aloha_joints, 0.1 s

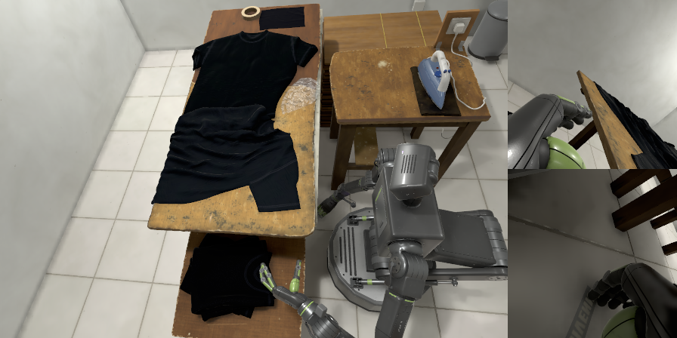R joints -3 15 5 31 108 -36 -152, 260 -323 15, 22 -16 -96, 65 76 3, 49, tips 14 20 124, 20 84 126, 4 85 125, -12 88 122, -28 90 109. L joints 26 58 14 115 100 -52 67, 457 266 854, 20 -98 -8, -98 -20 -9, 96, tips 15 12 123, 21 -106 124, 4 -106 125, -13 -107 122, -28 -104 102. Torso joints 9. Camera 378 545 1888, 17 -52 -83, -99 -11 -13
[0.447, 1.014, 0.251, 2.014, 1.742, -0.914, 1.176, 1.00, 0.015, 0.012, 0.123, 0.021, -0.106, 0.124, 0.004, -0.106, 0.125, -0.013, -0.107, 0.122, -0.028, -0.104, 0.102, -0.059, 0.263, 0.080, 0.538, 1.883, -0.623, -2.653, 0.51, 0.014, 0.020, 0.124, 0.020, 0.084, 0.126, 0.004, 0.085, 0.125, -0.012, 0.088, 0.122, -0.028, 0.090, 0.109, 0.009]

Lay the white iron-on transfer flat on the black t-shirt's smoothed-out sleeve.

[0.448, 1.014, 0.250, 2.015, 1.742, -0.914, 1.176, 1.00, 0.015, 0.012, 0.123, 0.021, -0.106, 0.124, 0.004, -0.106, 0.125, -0.013, -0.107, 0.122, -0.028, -0.104, 0.102, -0.073, 0.258, 0.081, 0.549, 1.880, -0.615, -2.653, 0.62, 0.015, 0.010, 0.125, 0.021, 0.085, 0.126, 0.004, 0.086, 0.125, -0.012, 0.089, 0.122, -0.028, 0.090, 0.109, 0.009]
